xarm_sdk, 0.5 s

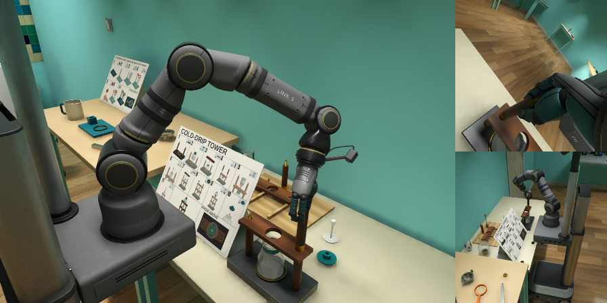R 325 -297 259, 2 -3 -100, -98 -20 -1, 15, tips 12 24 105, 18 52 106, 4 50 106. Base. Camera -191 -627 708, 60 67 -44, 74 -67 -1
arm.set_servo_cartesian([325.2, -297.1, 259.4, -179.2, -1.8, -78.2])
arm.set_gripper_position(156)
arm.move_thumb(12.1, 23.8, 104.8)
arm.move_index(17.6, 52.0, 105.8)
arm.move_middle(3.9, 50.3, 105.9)
base.move(0.0, 0.0, 0.0)

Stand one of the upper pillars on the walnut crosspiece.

arm.set_servo_cartesian([327.7, -296.0, 259.0, -179.7, -1.3, -116.7])
arm.set_gripper_position(0)
arm.move_thumb(17.7, 38.3, 99.7)
arm.move_index(16.9, 37.5, 100.3)
arm.move_middle(4.0, 47.1, 103.8)
base.move(0.1, -0.1, 0.0)
